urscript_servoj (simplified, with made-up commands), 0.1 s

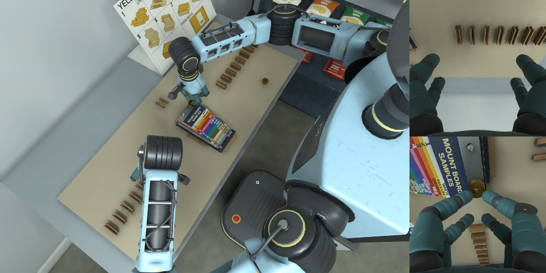R joints 73 15 -77 81 70 -101 70, 492 -46 954, -2 -11 -99, 99 -13 0, 11, tips 19 -13 131, 19 13 131, -19 13 131, -19 -13 131. L joints 46 65 -43 133 63 -95 -33, 432 239 1019, 34 1 -94, -1 100 1, 98, tips 19 57 131, 19 -57 131, -19 -57 132, -19 57 131. Torso joints 739. Base. Camera 195 328 1674, 23 -34 -91, -83 -55 -1
right: servoj([1.2739, 0.2634, -1.3457, 1.4143, 1.2253, -1.7713, 1.2270])
right: rq_move(230)
right: set_thumb([0.019, -0.013, 0.131])
right: set_index([0.019, 0.013, 0.131])
right: set_middle([-0.019, 0.013, 0.131])
right: set_ring([-0.019, -0.013, 0.131])
left: servoj([0.8063, 1.1316, -0.7561, 2.3236, 1.1055, -1.6662, -0.5806])
left: rq_move(31)
left: set_thumb([0.019, 0.057, 0.131])
left: set_index([0.019, -0.057, 0.131])
left: set_middle([-0.019, -0.057, 0.132])
left: set_ring([-0.019, 0.057, 0.131])
set_torso([0.739])
set_base([0.000, 0.000, 0.0000])

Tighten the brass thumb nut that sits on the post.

right: servoj([1.3269, 0.2846, -1.4151, 1.4411, 1.2312, -1.6878, 0.5714])
right: rq_move(231)
right: set_thumb([0.019, -0.014, 0.131])
right: set_index([0.019, 0.014, 0.131])
right: set_middle([-0.019, 0.013, 0.132])
right: set_ring([-0.019, -0.013, 0.132])
left: servoj([0.8095, 1.1306, -0.7543, 2.3233, 1.1090, -1.6698, -0.5808])
left: rq_move(30)
left: set_thumb([0.019, 0.058, 0.131])
left: set_middle([-0.019, -0.057, 0.131])
set_torso([0.738])
